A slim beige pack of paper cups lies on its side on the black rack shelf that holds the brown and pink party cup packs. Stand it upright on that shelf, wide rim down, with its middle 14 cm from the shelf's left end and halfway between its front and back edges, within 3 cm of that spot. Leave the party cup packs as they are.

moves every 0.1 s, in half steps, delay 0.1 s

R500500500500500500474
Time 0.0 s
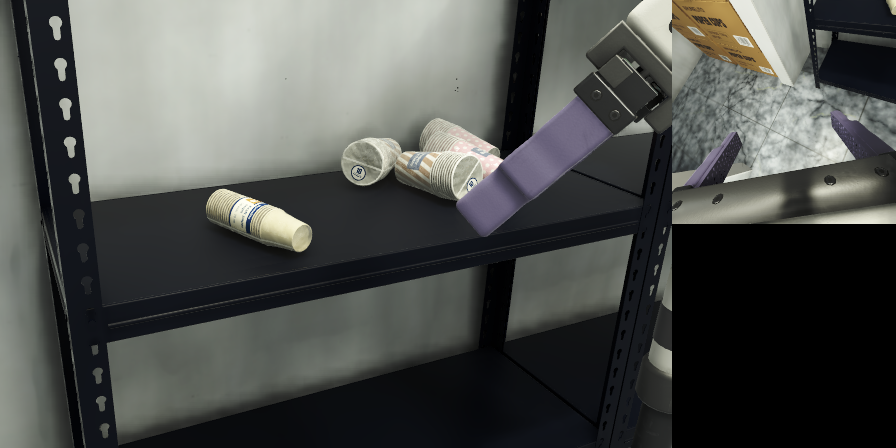C522 R523533337436575518543516589110e531481412

R496504513
R490510533499502497500
R481518562500504496500
R473526587499506493500
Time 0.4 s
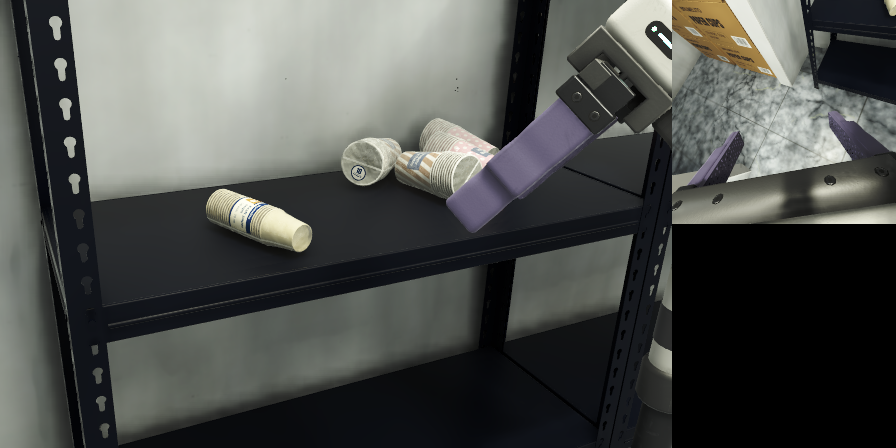C522 R521535343438576518545516588090e529481418

R466532604499506493500
R464534609499506493500
R465534607500506491500
R466534608500506491500
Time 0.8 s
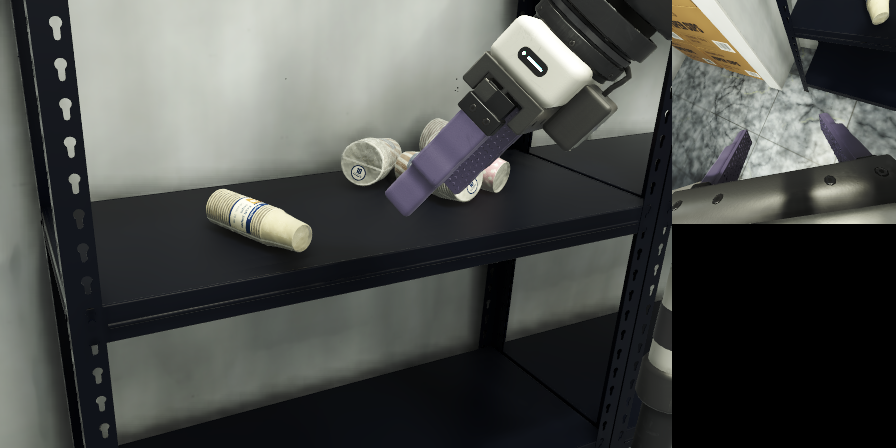C522 R514542365442579520549514586084e524483440

R466534608500506491500
R466532608499506493500
R466532608499508493500
R466534608500508491500
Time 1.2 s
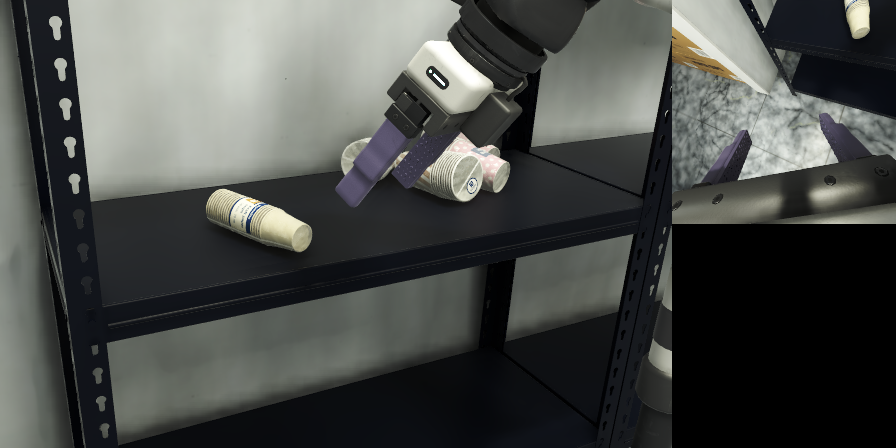C522 R507549388448582522553512584084e525485463

R465534607500506491500
R465534607499506493500
R467532607499506493500
R467532607501506494500
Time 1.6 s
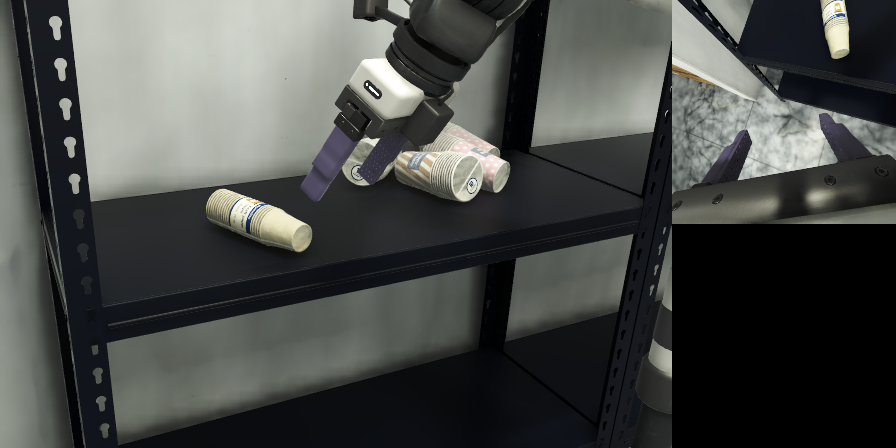C522 R500556410453585524558509581084e533489485

R465532607502506492500
R465534607500508491500
R465534607499508493500
R466534608501506494500
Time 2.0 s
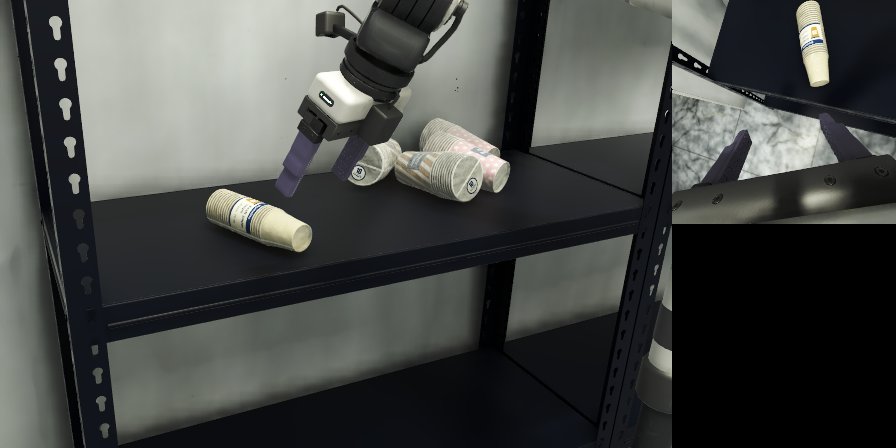C522 R492563432460588526562505578084e543492501

R465532607501506494500
R465532606499506493500
R468532600499506493500
R472528593501506494500
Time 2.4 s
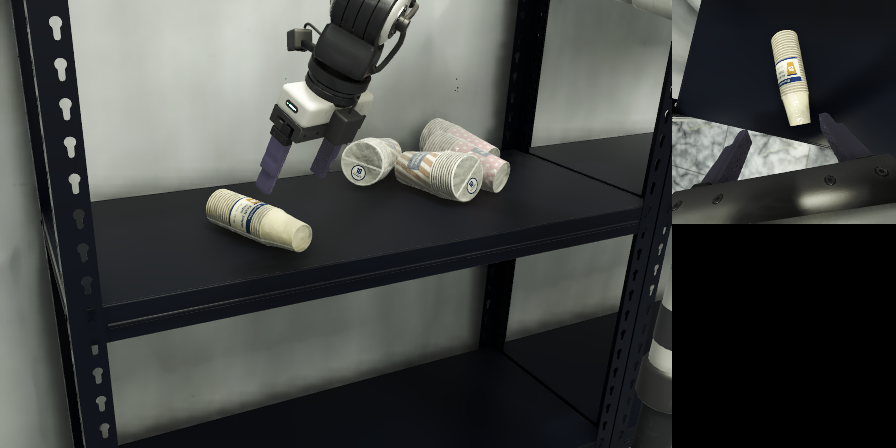C522 R485569454465590527565502576084e553496512

R476522575
R483516552501504498500
R490508529
hold
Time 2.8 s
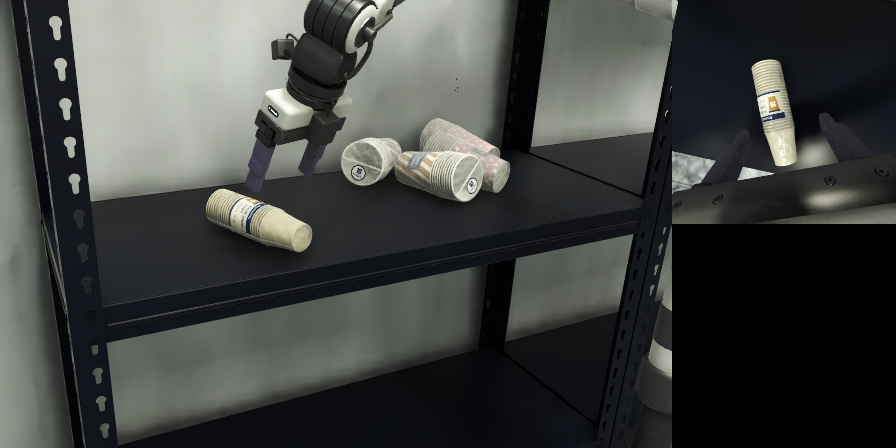C522 R482573466468590529567500574084e557498516

R499500502500500500500
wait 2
R495510497
R486524497
R477544497
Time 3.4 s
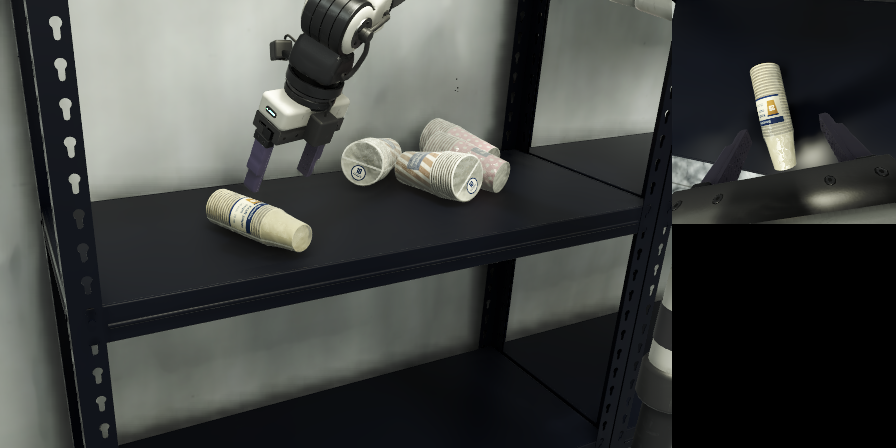C522 R481574466468590529567500574084e556499515

R474560498498498499500
R476564499
R483558503500498500500
R487544503
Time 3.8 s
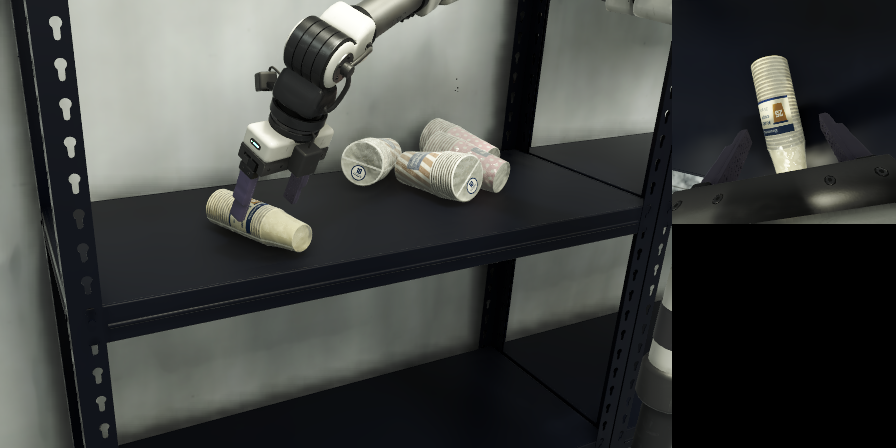C522 R476586466469591528567500574084e552507513

R494530504
R496516503
hold
hold
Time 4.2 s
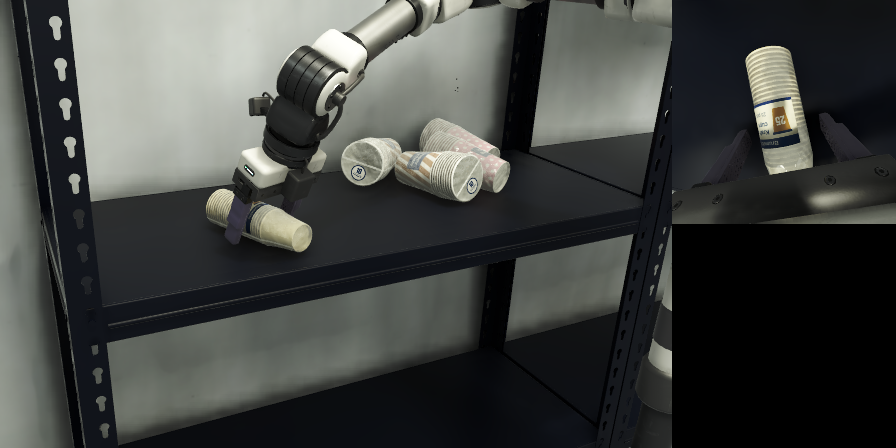C522 R474591467468591528566500575084e552509513

R500498500500500500464
hold
R500500500
hold
hold
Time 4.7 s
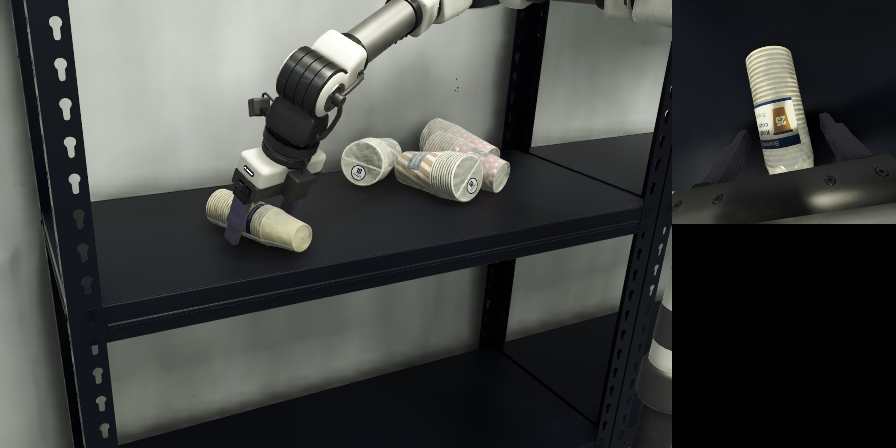C522 R474591467468591528566500575076e552509513

hold
hold
hold
hold
R498488499503496499497
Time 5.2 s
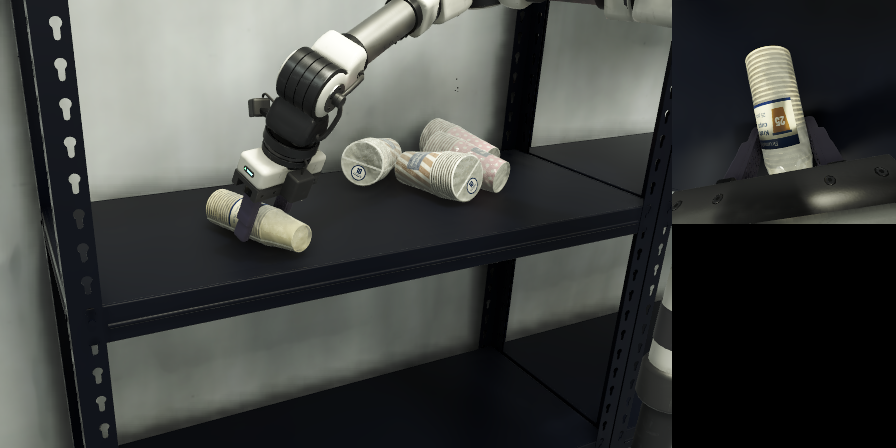C522 R474591467468591528566500575050e552509513

R496468500505490498500
R487450503515470496500
R477442506526448493500
R470446505534432490500
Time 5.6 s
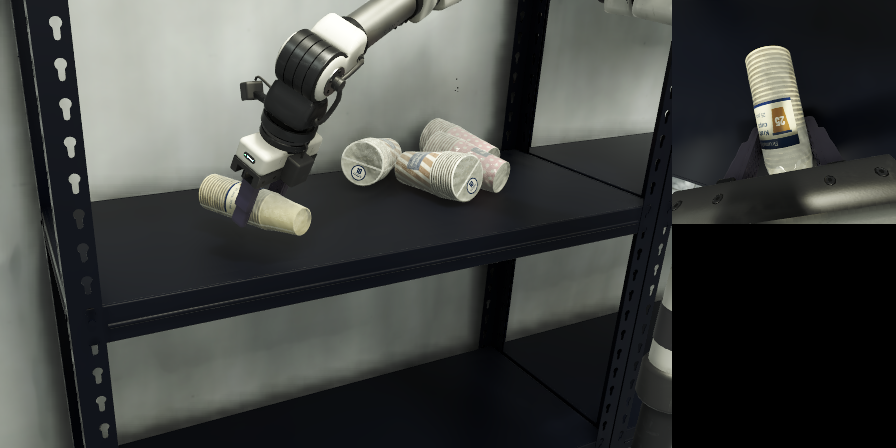C522 R473584467466589530555493583050e551505512

R469456505538428490500e489438477
R469466505541428489500
R469472505544430488500
R470478507546432485500
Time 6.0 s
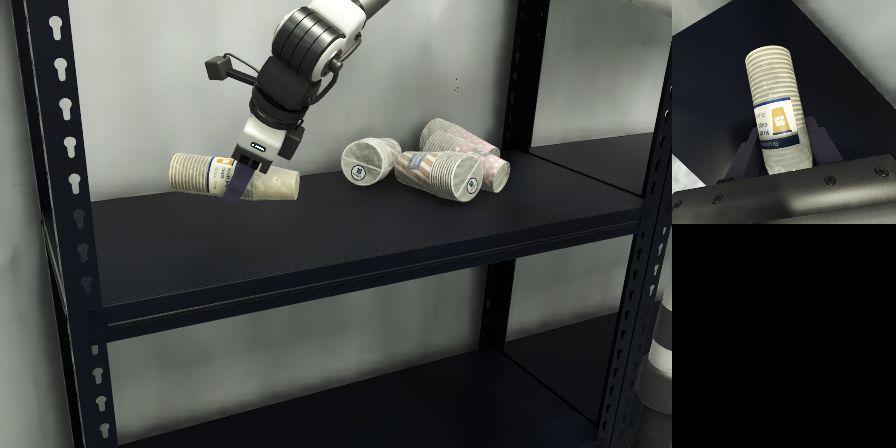C522 R466575468455582535501461592050e549490507

R470480507547434486500
R469482505548436484500e488488483
R471484504551436483500e490498488
R471486504554438482500e490506493
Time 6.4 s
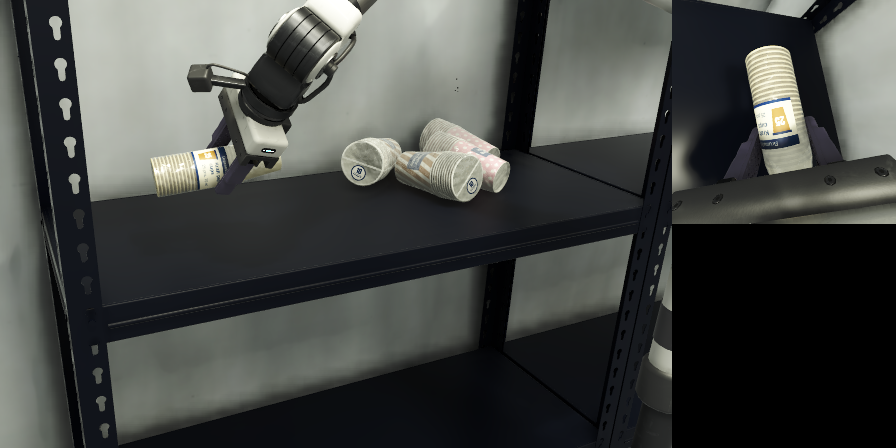C522 R460572469448576540462438569050e547486504

R471486504554440482500e488498488
R471490504555442480500e489504490
R471492504557442479500e487500485
R473494505560444478500e488506488
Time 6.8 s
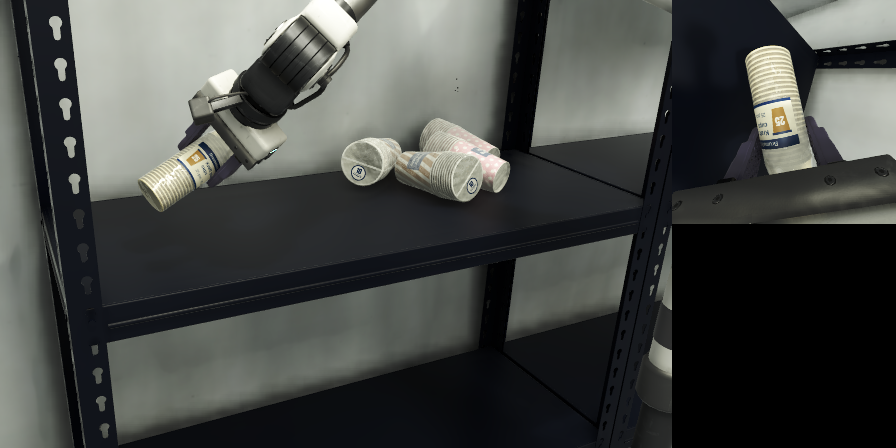C522 R453569470439566544431428511050e544487501

R473492505562448479500e486502484
R474494503562450479500e487506487
R476496504563452477500e485500481
R479500503563454476500e486506484
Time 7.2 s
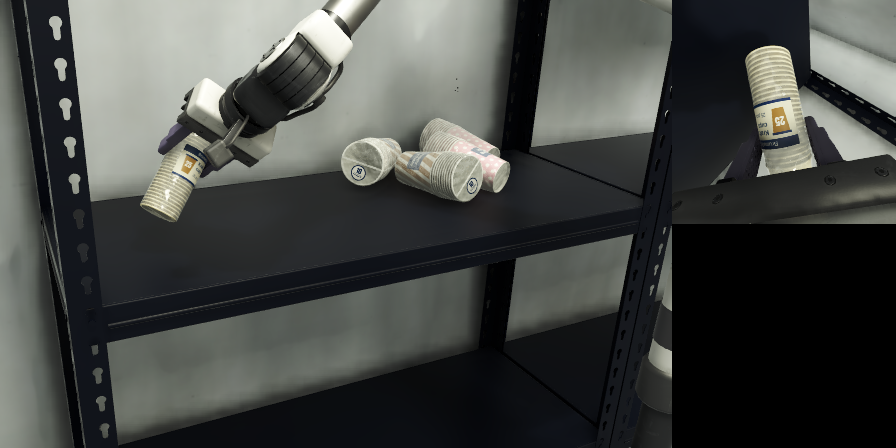C522 R448568470432555548427447456050e541488497

R479500503566456475500e485502481
R481504502561460477500e487510487
R486506502553468479500e487506485
R492508503541476485500e488500483
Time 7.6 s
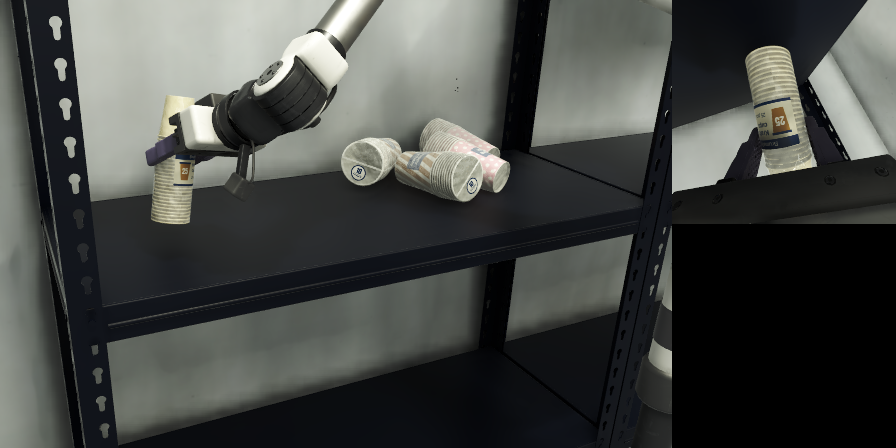C522 R444569471426546550438486422050e538489494

R496506500528484489500e492502489
R500502500516492495500e497510501
R500502500
hold
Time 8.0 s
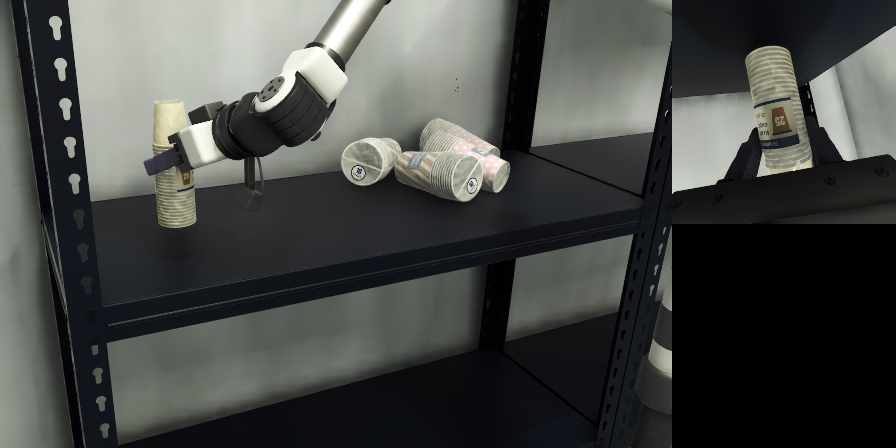C522 R444569471425542551444500417050e537490493

hold
R501502498
R504508497
R504516496
R502520496
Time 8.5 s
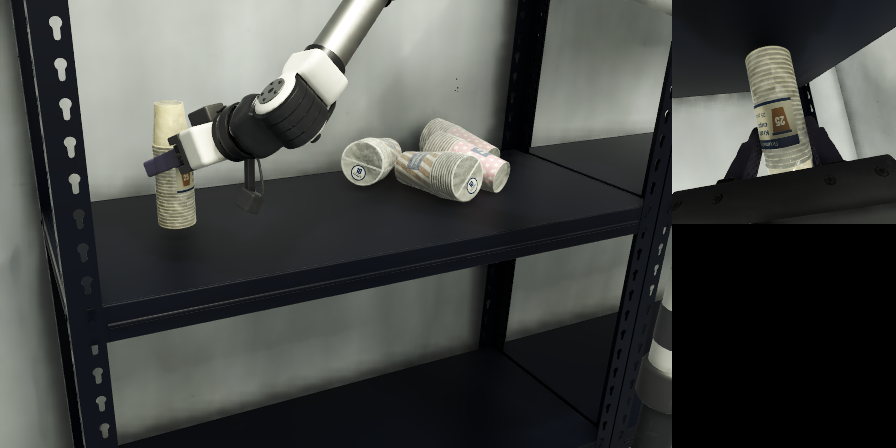C522 R444570471425542551444500417050e537491493

R501522498
R501516498
R502510501
R500508500
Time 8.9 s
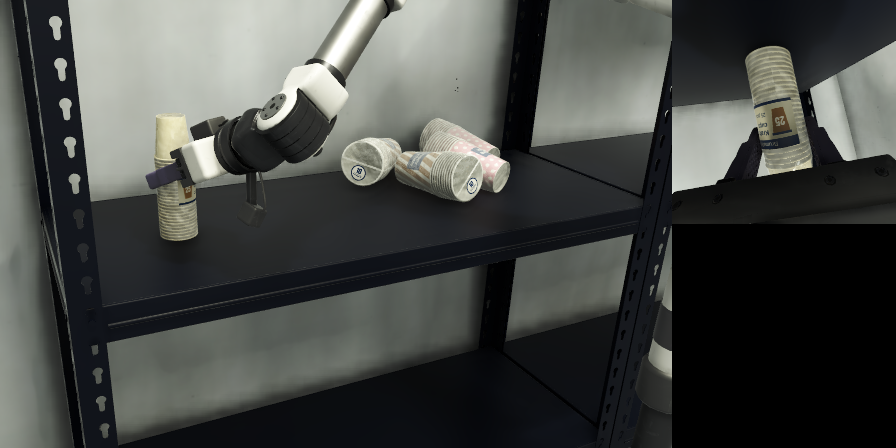C522 R444574470425542551444500417050e536493493

hold
hold
R501508503498498499534
hold
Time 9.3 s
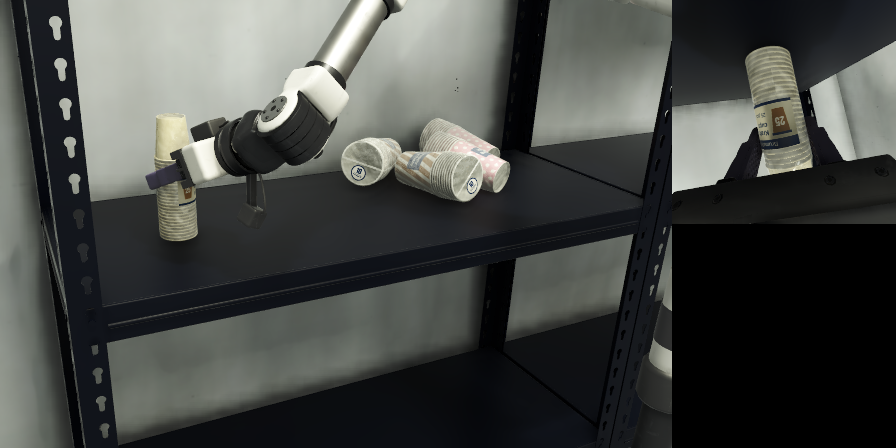C522 R444574470425541551444500417050e536493493

hold
hold
hold
hold
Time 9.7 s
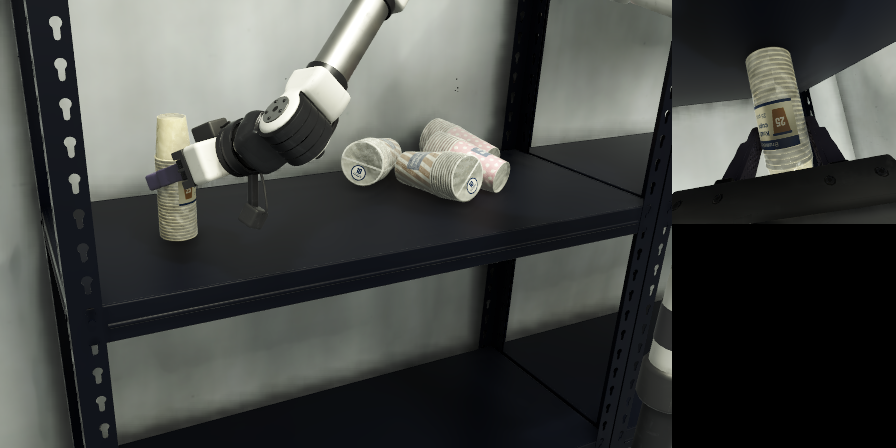C522 R444575470424542550445500417067e536494493

hold
hold
R508494493
R521486484
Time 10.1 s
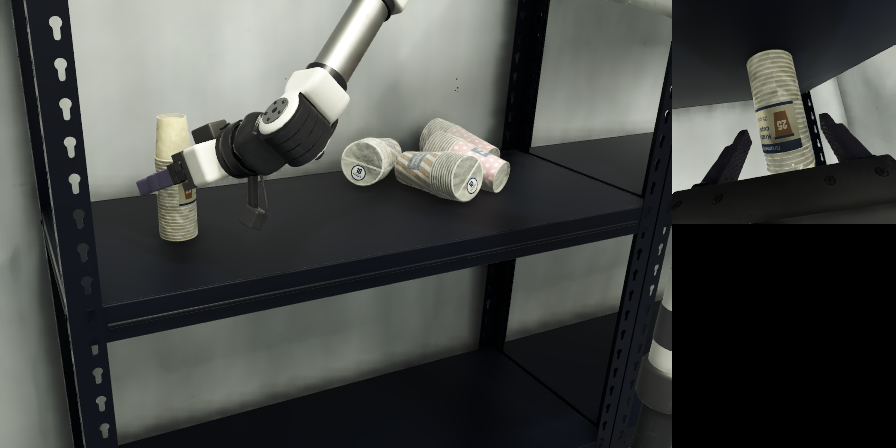C522 R444575471424542550445500417084e536494493

R544472470
R563460458
R577452449
R579448448e516478512
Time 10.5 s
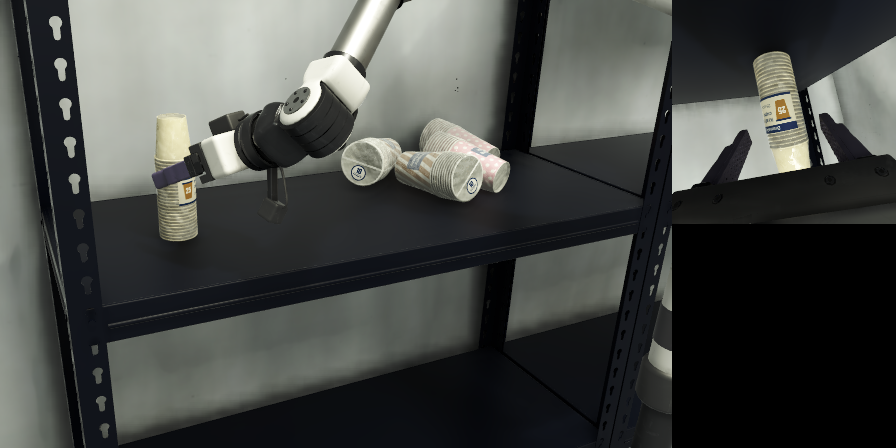C522 R452570465424542550445499417084e538489493

R569452456e513492513
R552466468501502498500
R529480481
R512490490
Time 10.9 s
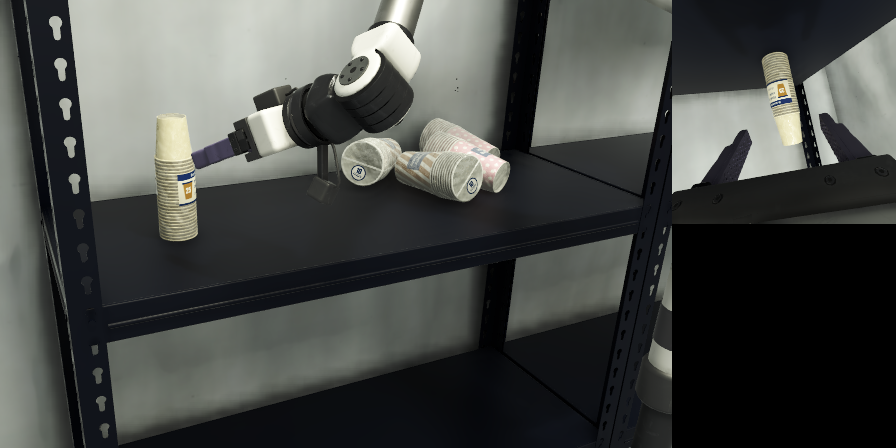C522 R467560455425543550445500417084e540484495

hold
R500500500
hold
hold
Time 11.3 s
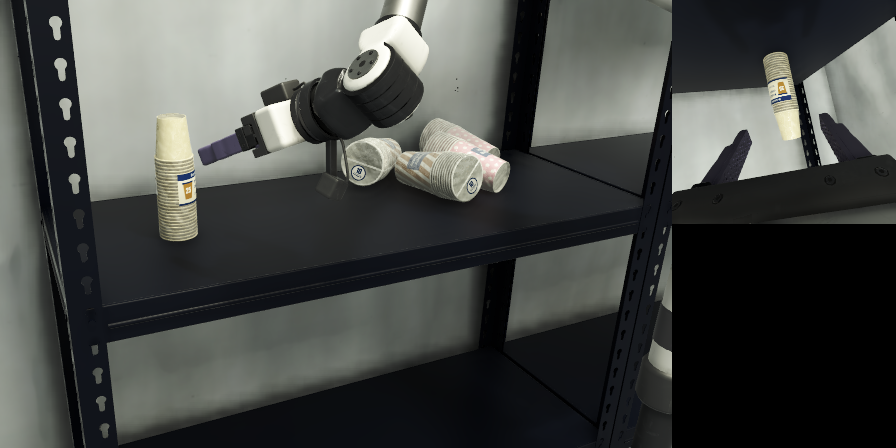C522 R468559454425543550444500417084e540484494

hold
hold
hold
hold
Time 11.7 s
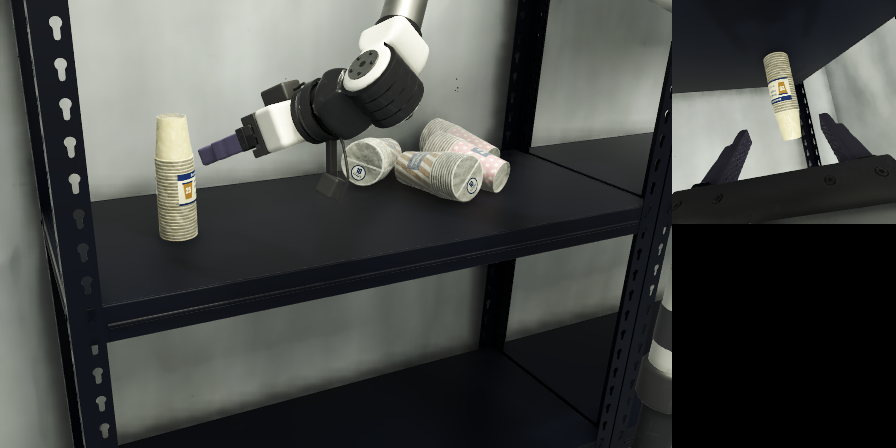C522 R468559455425543550444500417084e540484494

hold
hold
hold
hold
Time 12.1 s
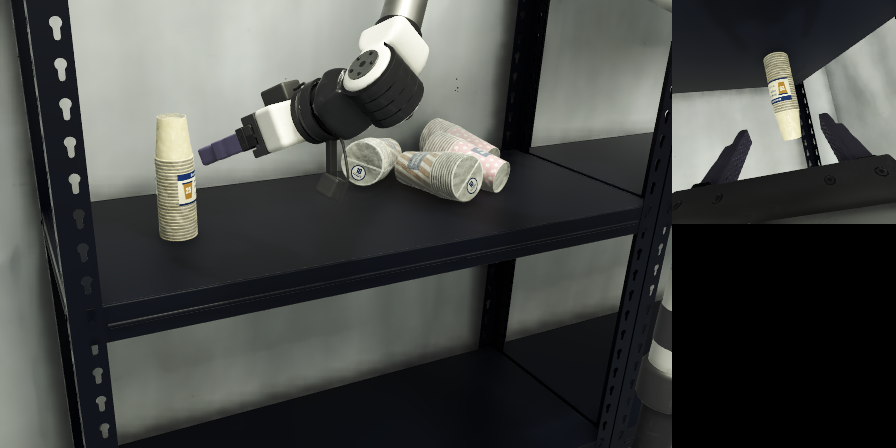C522 R468559455425543550444500417084e540484494

done
